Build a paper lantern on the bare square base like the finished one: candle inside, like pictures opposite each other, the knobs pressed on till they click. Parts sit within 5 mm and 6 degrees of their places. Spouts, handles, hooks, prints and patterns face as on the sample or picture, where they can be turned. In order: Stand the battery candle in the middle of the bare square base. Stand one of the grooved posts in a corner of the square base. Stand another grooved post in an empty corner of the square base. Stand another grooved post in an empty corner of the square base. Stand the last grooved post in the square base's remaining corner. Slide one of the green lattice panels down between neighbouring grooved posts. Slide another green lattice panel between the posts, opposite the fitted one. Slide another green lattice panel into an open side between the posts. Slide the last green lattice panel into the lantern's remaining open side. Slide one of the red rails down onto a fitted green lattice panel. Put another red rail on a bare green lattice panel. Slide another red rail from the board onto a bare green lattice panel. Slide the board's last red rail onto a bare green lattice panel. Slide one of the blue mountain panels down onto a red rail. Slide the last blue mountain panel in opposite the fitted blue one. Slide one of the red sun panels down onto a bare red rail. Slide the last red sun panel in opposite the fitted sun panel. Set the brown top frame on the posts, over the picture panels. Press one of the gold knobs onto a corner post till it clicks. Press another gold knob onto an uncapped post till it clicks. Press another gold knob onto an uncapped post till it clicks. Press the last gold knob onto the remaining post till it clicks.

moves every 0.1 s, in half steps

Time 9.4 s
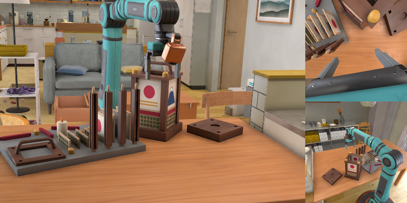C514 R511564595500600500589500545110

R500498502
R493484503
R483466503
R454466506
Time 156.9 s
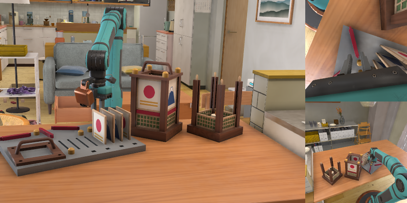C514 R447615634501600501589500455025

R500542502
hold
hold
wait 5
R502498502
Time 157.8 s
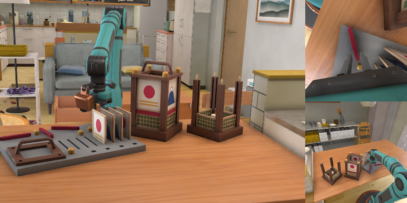C514 R447619634500600500589500455025

hold
hold
hold
R500510502498500502500
R499520504
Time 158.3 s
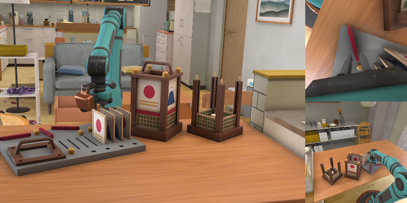C514 R448619634500600500589500455025

R499528504
R499526504
R498516502
hold
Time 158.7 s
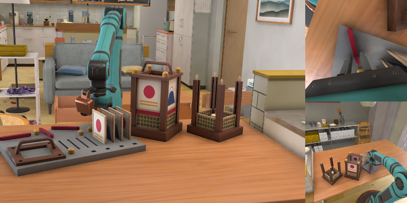C514 R447624635500600500589500455025

hold
R500500502
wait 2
R500498500500500500475
hold
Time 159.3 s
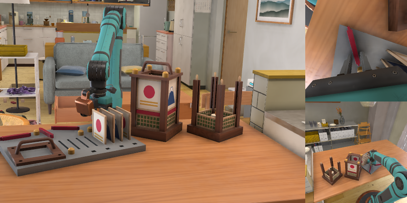C514 R447624635500600500589500455025

hold
R500498502
hold
hold
R500474502
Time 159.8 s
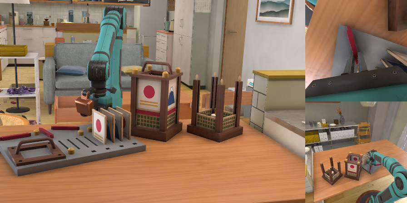C514 R447624635500600500589500455012

R500448502
R500412502
R500386502
R504368503
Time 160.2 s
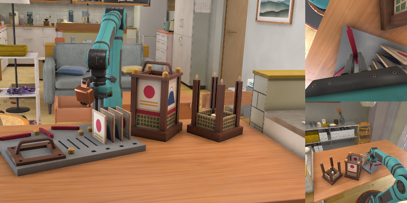C514 R447610634500600499589500455012

R508360501500498500500
R516358501500494500500
R524360500500492500500
R536362502500488500500
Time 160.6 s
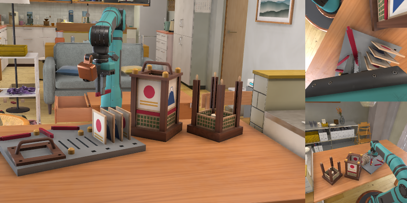C514 R450586634499600499591500458012

R546366502502486498500
R560370502502482498500
R571376500500478498500
R583384500500474500500
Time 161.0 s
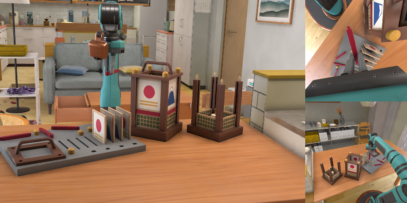C514 R460565634499600499595500468012

R591392499500472500500
R604404499502468498500
R612414499502466498500
R622430499500462498500
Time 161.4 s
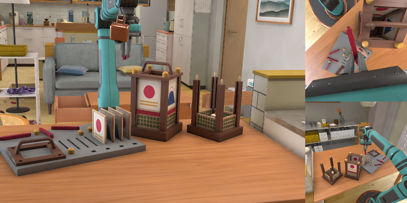C514 R478549634499600500599501486012

R630444500500460498500
R638460499500458498500
R642474500500458498500
R644488498501456496500
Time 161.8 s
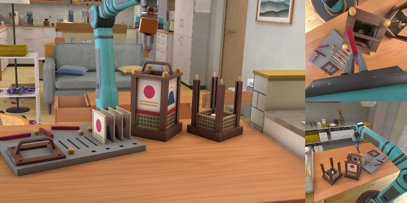C514 R500542633499600499600501510012

R644500498501456496500
R644512498501456496500
R642520498500458498500
R642528500500458498500
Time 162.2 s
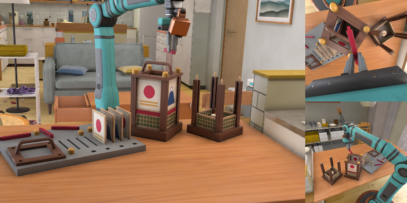C514 R524544632500600499594500534012

R642532500500456498500
R642534500501456496500
R640536500501456496500
R636538499501458496500
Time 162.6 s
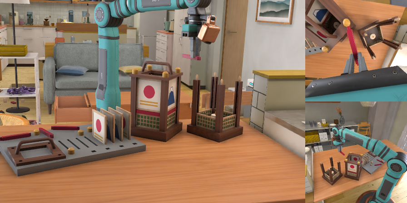C514 R547549632501600500583499556012

R628544498500462498500
R602556499500470498500
R573566498500478498500
R538566501
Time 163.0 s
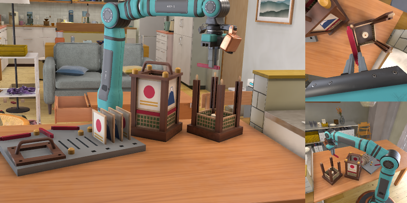C514 R564559632502600500572499570012

R518558501500494498500
R506538501
hold
hold
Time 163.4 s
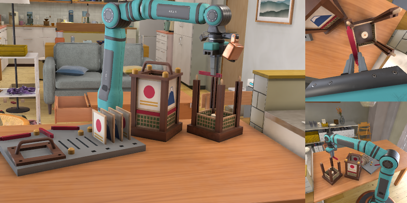C514 R566565632502600501571498571012

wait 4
R496498499
hold
hold
R496496501
hold
hold
R496500501500500502500
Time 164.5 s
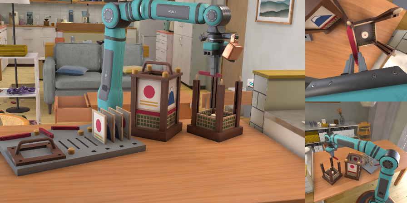C514 R565565631502600500571498571012

R496502501497502506500
R495506503495502507500
R497508504
R497510504
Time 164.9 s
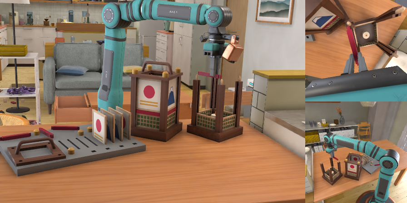C514 R565566632499600499571502570012

R496512501
R496512499
R498512500
R498512500
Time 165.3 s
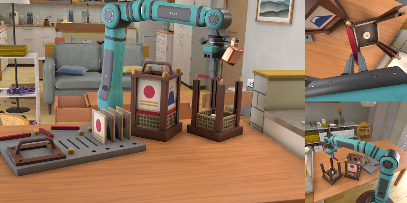C514 R565569632499600498571502570012

R498512502
R498512502
R498512502
R498512502
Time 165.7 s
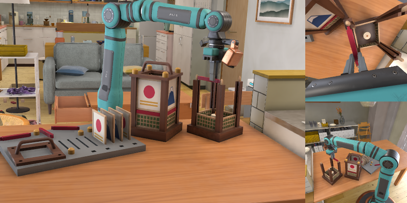C514 R565571632499600498571502570012

R498512502
R498508500
R498504500
hold
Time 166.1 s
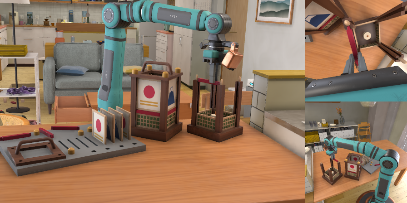C514 R565573632499600498571502570012

hold
hold
R498518502500500500509
R498540502
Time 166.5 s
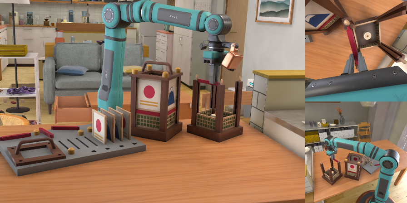C514 R565575632499600498571502570013

R500562502498500502500
R500568502495500505500
R500556502486500512500
R498536502478500521509
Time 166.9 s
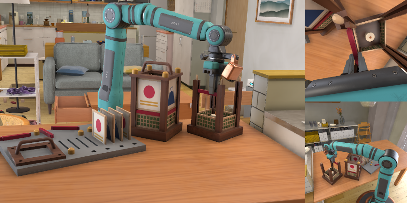C514 R565586631494600494571508570013

R498518502471500527500
R496510501468500531500
R498512500468500531500
R498518500471500527509
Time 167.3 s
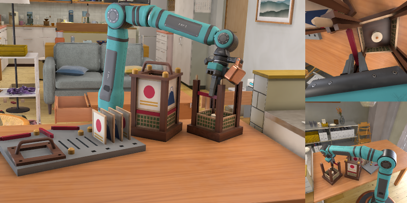C514 R565588632478595477568532566015

R498528500481502519500
R498536500490502510509
R498530500
R498516502500500500509
